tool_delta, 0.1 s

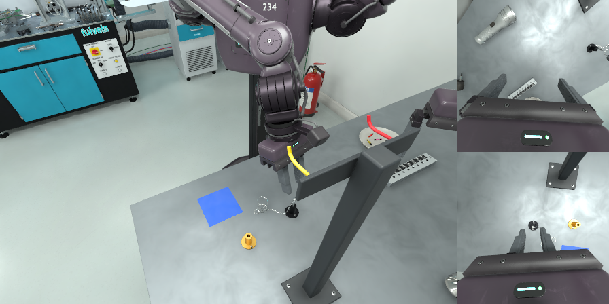R 115 434 339, 20 95 -25, -80 1 -59, 30. L 364 343 318, 0 100 0, -94 0 34, 110. Camera 540, -4 70 72, 100 6 0

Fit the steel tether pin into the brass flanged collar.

R502500519501502494500 L500500500
